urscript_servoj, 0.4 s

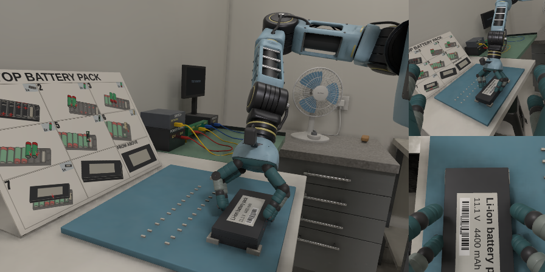R joints 104 27 -126 114 -106 26 -66, 419 31 41, 18 52 -84, 95 -32 0, 64, tips 19 -40 124, 19 40 124, -19 42 123, -19 -42 123. L joints 46 127 -74 119 17 77 135, 311 329 289, 35 -94 -7, -91 -32 -26, 112, tips 19 66 131, 19 -66 131, -19 -66 131, -19 66 131. Torso joints 705. Base. Camera 474 488 276, 5 -97 -22, -100 -6 4
servoj([1.8083, 0.4640, -2.2029, 1.9883, -1.8477, 0.4502, -1.1455]) # right
rq_move(110) # right
set_thumb([0.019, -0.040, 0.124]) # right
set_index([0.019, 0.040, 0.124]) # right
set_middle([-0.019, 0.042, 0.123]) # right
set_ring([-0.019, -0.042, 0.123]) # right
servoj([0.7971, 2.2204, -1.2833, 2.0832, 0.2883, 1.3442, 2.3569]) # left
rq_move(0) # left
set_thumb([0.019, 0.066, 0.131]) # left
set_index([0.019, -0.066, 0.131]) # left
set_middle([-0.019, -0.066, 0.131]) # left
set_ring([-0.019, 0.066, 0.131]) # left
set_torso([0.705])
set_base([0.000, 0.000, 0.0000])

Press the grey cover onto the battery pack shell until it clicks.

servoj([1.8081, 0.4658, -2.2035, 1.9892, -1.8437, 0.4498, -1.1479]) # right
rq_move(55) # right
set_thumb([0.019, -0.051, 0.131]) # right
set_index([0.019, 0.053, 0.131]) # right
set_middle([-0.019, 0.031, 0.136]) # right
set_ring([-0.019, -0.033, 0.136]) # right
servoj([0.7965, 2.2179, -1.2820, 2.0791, 0.2885, 1.3457, 2.3589]) # left
set_base([0.000, 0.000, -0.0001])
